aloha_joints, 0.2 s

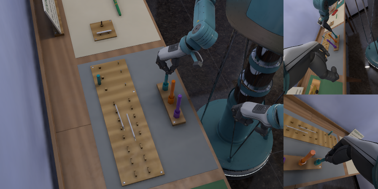R joints -2 13 -26 111 -28 -103 87, 340 -251 126, 0 0 -100, 40 -92 0, 0, tips 16 38 125, 21 42 122, 4 57 126. L joints 79 37 -108 91 -69 37 126, 421 99 206, 0 0 -100, 0 100 0, 29, tips 16 -17 107, 16 -77 108, 6 -44 75. Torso joints 495. Base. Camera 1018 160 1097, -45 -35 -82, -62 79 0
[1.377, 0.646, -1.882, 1.582, -1.208, 0.645, 2.205, 0.30, 0.016, -0.017, 0.107, 0.016, -0.077, 0.108, 0.006, -0.044, 0.075, -0.026, 0.221, -0.460, 1.933, -0.484, -1.801, 1.523, 0.00, 0.016, 0.038, 0.125, 0.021, 0.042, 0.122, 0.004, 0.057, 0.126, 0.495, 0.000, 0.000, 0.000]

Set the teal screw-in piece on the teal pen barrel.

[1.378, 0.646, -1.883, 1.584, -1.210, 0.644, 2.208, 0.30, 0.015, -0.016, 0.107, 0.016, -0.077, 0.108, 0.006, -0.044, 0.074, -0.064, 0.303, -0.483, 1.990, -0.424, -1.703, 1.431, 0.00, 0.016, 0.037, 0.125, 0.021, 0.047, 0.123, 0.004, 0.058, 0.126, 0.495, 0.000, 0.000, 0.001]
